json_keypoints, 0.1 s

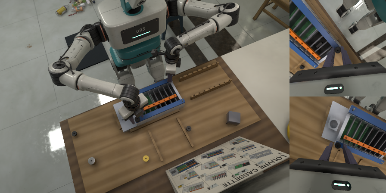R 503 -186 112, 0 0 -100, -25 97 0, 44. L 356 70 100, 0 0 -100, -87 50 0, 26. Base. Camera 842 -220 1006, -43 12 -89, 39 92 -7
{"right": {"points": [503.5, -185.7, 232.1, 511.6, -217.2, 112.2, 495.2, -155.0, 112.0]}, "left": {"points": [355.9, 70.0, 219.5, 335.7, 81.3, 99.6, 375.3, 58.5, 99.5]}, "base": [0.0, 0.0, 0.000]}

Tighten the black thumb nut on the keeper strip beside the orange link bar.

{"right": {"points": [503.4, -185.7, 221.3, 511.5, -217.2, 101.4, 495.3, -155.0, 101.2]}, "left": {"points": [356.1, 70.1, 219.5, 338.4, 79.9, 99.6, 372.8, 60.1, 99.5]}}
